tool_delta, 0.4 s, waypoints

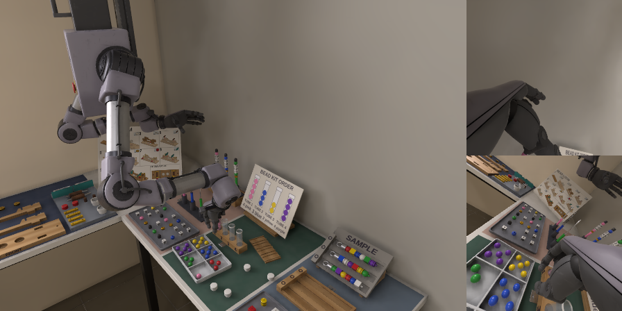R -97 712 974, 0 100 0, -45 0 89, 8, tips 15 30 124, 22 63 125, 5 43 73, -11 40 65, -27 38 58. L -196 456 1386, 75 22 -62, -65 37 -66, 96, tips 15 12 123, 26 -105 124, 5 -106 125, -16 -106 121, -40 -102 103. Base. Camera 1560, -1 41 91, 100 3 0

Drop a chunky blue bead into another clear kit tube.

R530466547500500509501t501499500i500499500m500501501r500500500l500500501 L500500500500500500500t500500500r500500500 B500500500
